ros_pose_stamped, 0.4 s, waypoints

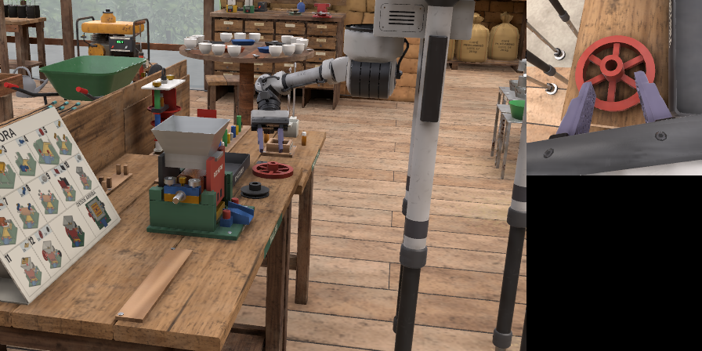R 529 -350 864, -19 71 -68, 97 26 0, 46. Base. Camera 191 1586 1399, 17 -94 -30, -98 -19 2
pose: {position: {x: 0.5288, y: -0.3503, z: 0.8635}, orientation: {x: -0.556, y: -0.727, z: -0.245, w: 0.319}}
gripper: {position: 0.0458}
base: {forward: 0.0000, left: 0.0000, turn_left: 0.000}

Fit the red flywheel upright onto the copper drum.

pose: {position: {x: 0.5146, y: -0.3100, z: 0.8310}, orientation: {x: -0.556, y: -0.727, z: -0.246, w: 0.318}}
base: {forward: 0.0000, left: 0.0001, turn_left: 0.000}
